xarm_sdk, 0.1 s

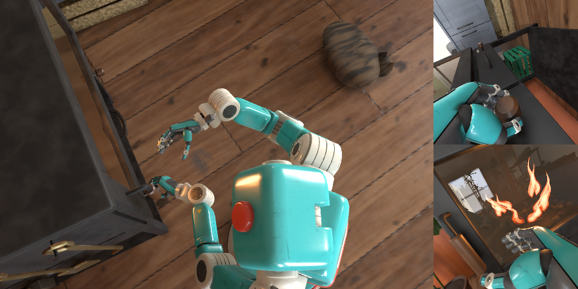R 391 -75 706, -4 98 -17, 100 3 -3, 44, tips 10 4 83, 14 58 83, 2 58 83, -8 59 80, -18 59 72. L 451 -2 443, 61 57 -55, -71 70 -6, 20, tips 10 -18 81, 16 -48 83, 0 -48 84, -8 -41 81, -18 -40 72. Camera 226 86 1515, 9 -25 -96, -94 -33 0
right.set_servo_cartesian([391.4, -75.3, 705.9, -169.1, -79.9, 81.1])
right.set_gripper_position(593)
right.move_thumb(9.8, 4.1, 82.6)
right.move_index(13.6, 58.3, 83.1)
right.move_middle(2.5, 58.0, 83.0)
right.move_ring(-8.4, 58.6, 80.1)
right.move_little(-18.3, 59.1, 71.9)
left.set_servo_cartesian([450.6, -1.9, 442.9, -174.0, 56.7, -129.8])
left.set_gripper_position(268)
left.move_thumb(9.9, -17.9, 80.7)
left.move_index(16.1, -47.6, 82.9)
left.move_middle(0.5, -48.0, 83.5)
left.move_ring(-8.4, -40.7, 80.6)
left.move_little(-18.0, -40.4, 72.1)

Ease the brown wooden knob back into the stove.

right.set_servo_cartesian([383.3, -104.3, 709.3, -169.1, -79.9, 81.2])
right.set_gripper_position(733)
right.move_thumb(9.8, -1.9, 82.6)
right.move_index(13.6, 64.3, 83.1)
right.move_middle(2.5, 64.0, 83.0)
right.move_ring(-8.4, 64.6, 80.1)
right.move_little(-18.3, 64.1, 69.9)
left.set_servo_cartesian([457.4, 1.9, 444.9, -173.6, 56.7, -129.8])
left.set_gripper_position(68)
left.move_thumb(17.5, -57.8, 47.3)
left.move_index(12.4, -16.0, 65.9)
left.move_middle(3.2, -30.5, 76.1)
left.move_ring(-8.1, -39.7, 80.2)
left.move_little(-17.7, -40.2, 72.0)
